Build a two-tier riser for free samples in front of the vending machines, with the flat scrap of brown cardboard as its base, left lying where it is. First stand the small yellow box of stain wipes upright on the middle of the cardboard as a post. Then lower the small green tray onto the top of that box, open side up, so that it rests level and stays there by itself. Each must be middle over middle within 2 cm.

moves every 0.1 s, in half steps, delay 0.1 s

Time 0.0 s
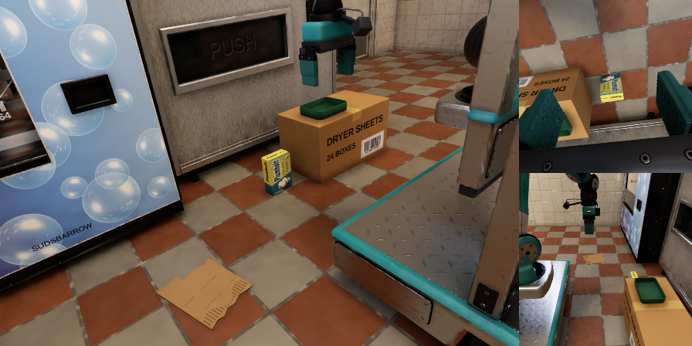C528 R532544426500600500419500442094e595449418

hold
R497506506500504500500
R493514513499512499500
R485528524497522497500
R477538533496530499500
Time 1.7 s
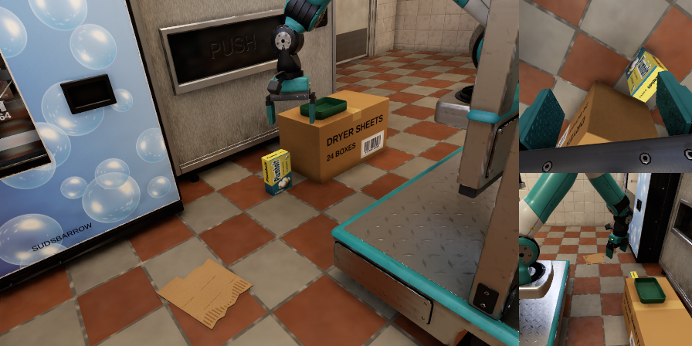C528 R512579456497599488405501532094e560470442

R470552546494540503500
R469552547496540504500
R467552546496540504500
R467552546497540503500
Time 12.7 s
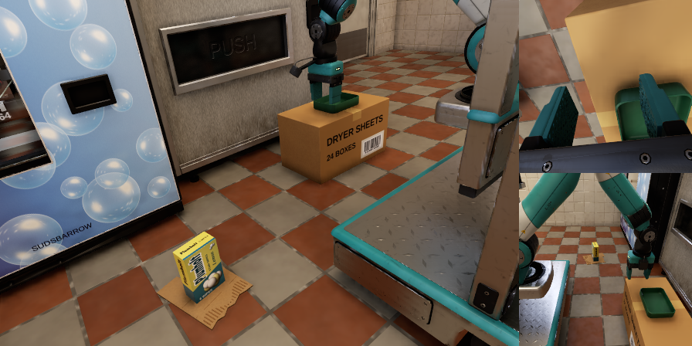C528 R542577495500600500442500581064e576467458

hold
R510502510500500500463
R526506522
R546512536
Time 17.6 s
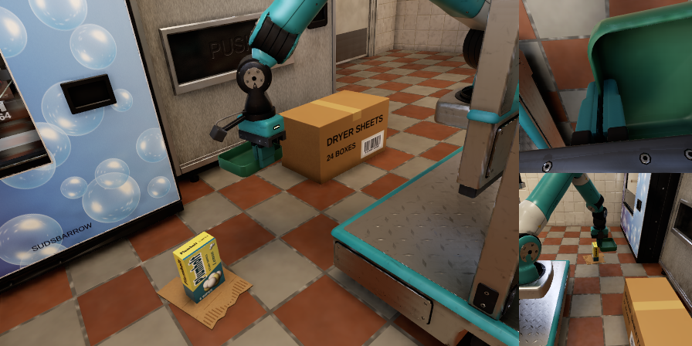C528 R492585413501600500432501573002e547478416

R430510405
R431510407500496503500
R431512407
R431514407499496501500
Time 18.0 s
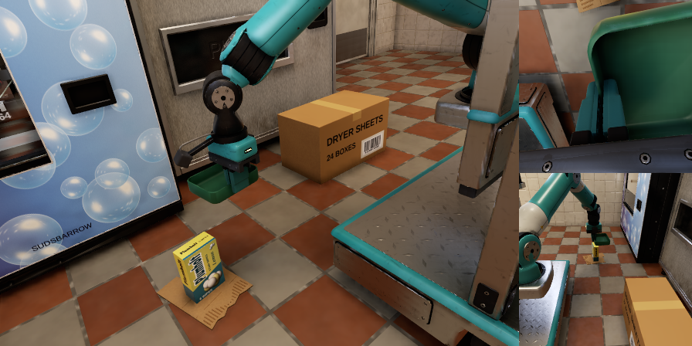C528 R478587393500600500430500572002e540488405

R434524412
R437538418500498500500
R452548437
R474550464500498503500
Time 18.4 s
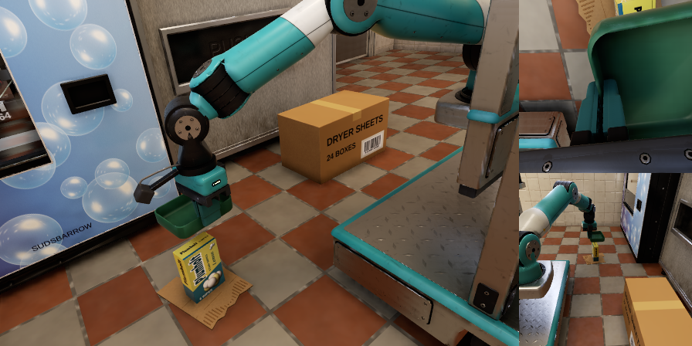C528 R465593375501600500429501570002e533507395

R488536489
R496518499
R499504501500500500500
hold
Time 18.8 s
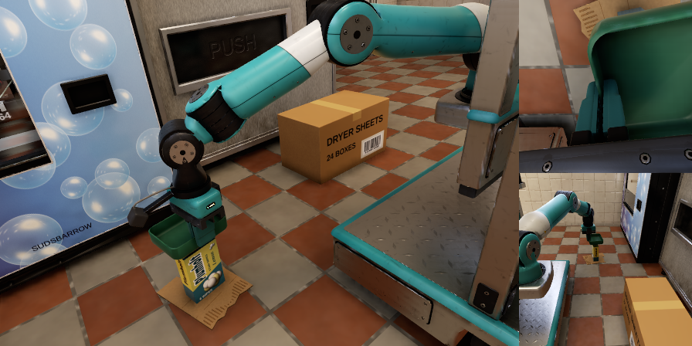C528 R462600372500600500429500570002e531518392

hold
R500512500
R500524500
R500530500
R500524500
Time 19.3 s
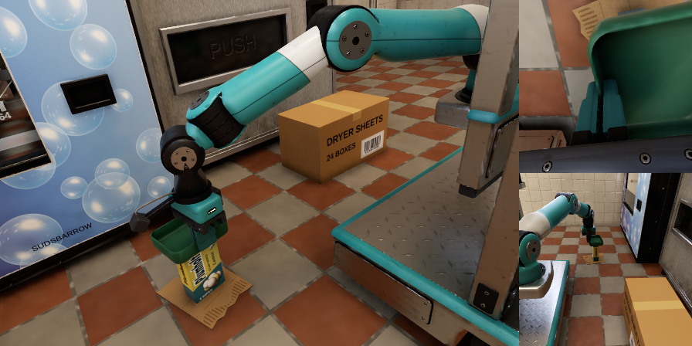C528 R462604372500600500429500570002e530521392

R500520500
R500514500
hold
hold
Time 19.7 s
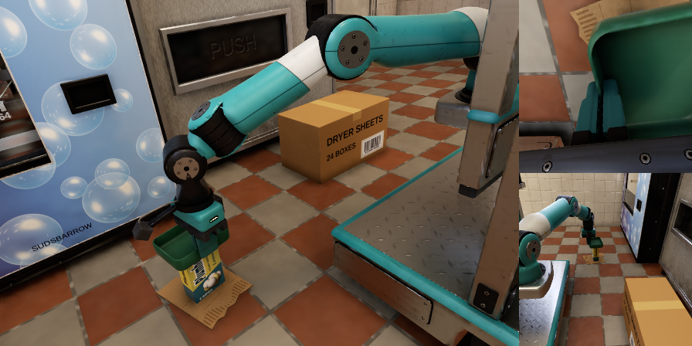C528 R463607372500600500429500570002e530523392

R500500500
hold
R500500500500500500540
R500500500500500500540
R500500500500500500540
R500500500500500500532
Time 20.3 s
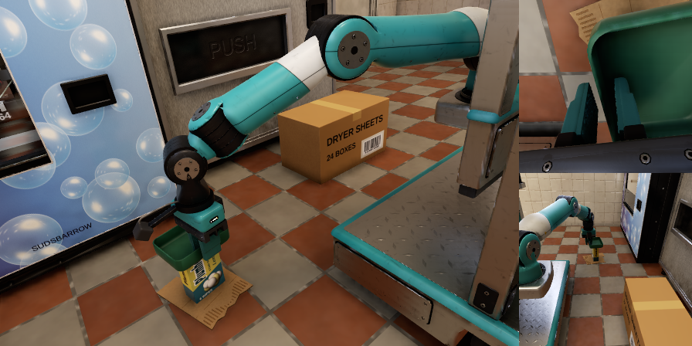C528 R462607372500600500429500570041e530523392

hold
hold
R500496500
R500480500
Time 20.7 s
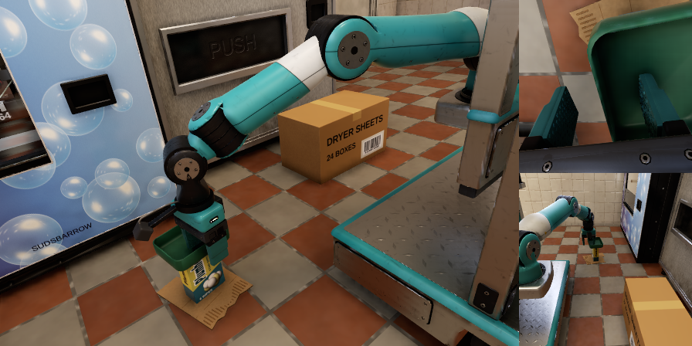C528 R463607372500600500429500570064e530523392

R501458499
R507430493
R517412483
R536414465
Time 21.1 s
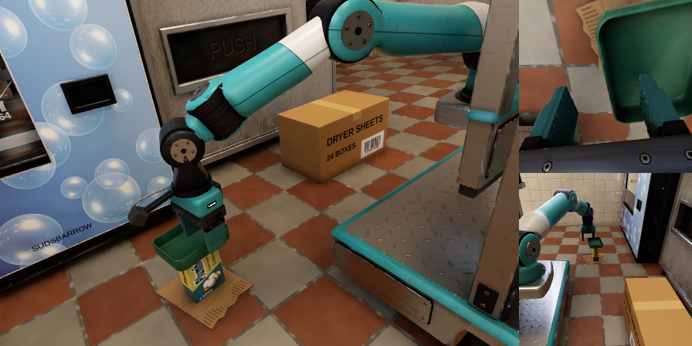C528 R464594370500600500429500570064e533512391

R551430452
R548450452
R536468465
R519484480
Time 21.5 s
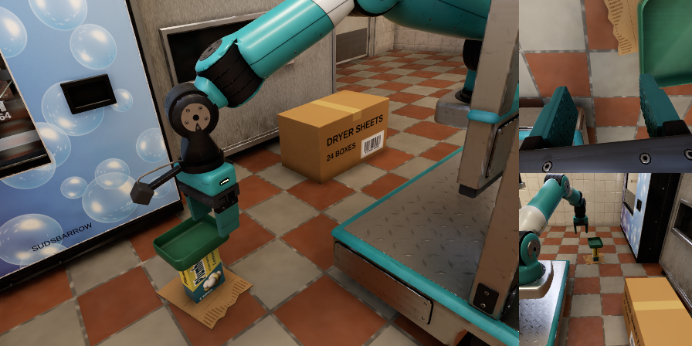C528 R472583362500600500429500570064e538500388

hold
hold
hold
hold
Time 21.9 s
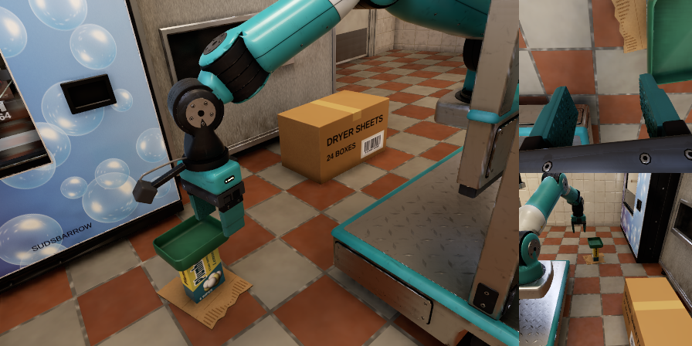C528 R474582361500600500429500570064e540498387

hold
hold
hold
hold
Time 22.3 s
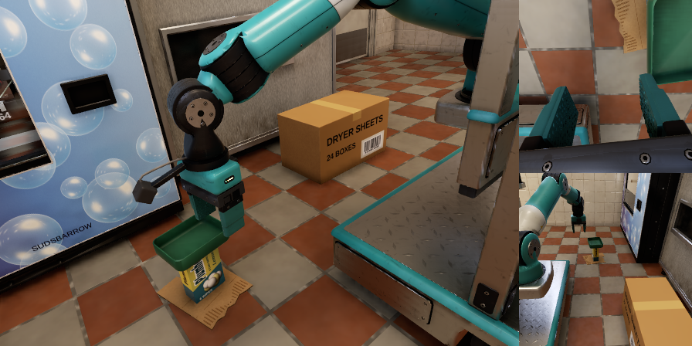C528 R474582361500600500429500570064e540498387

hold
hold
hold
hold
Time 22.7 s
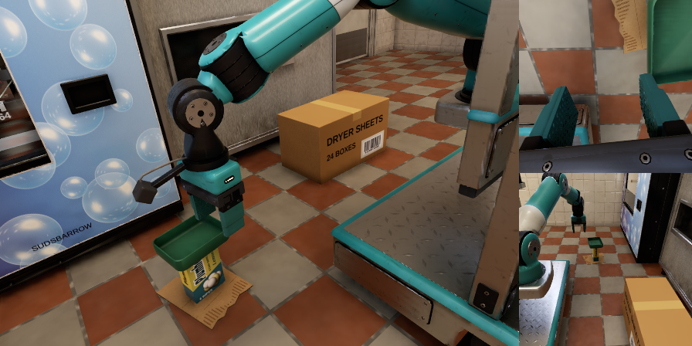C528 R474582361500600500429500570064e540498387

done
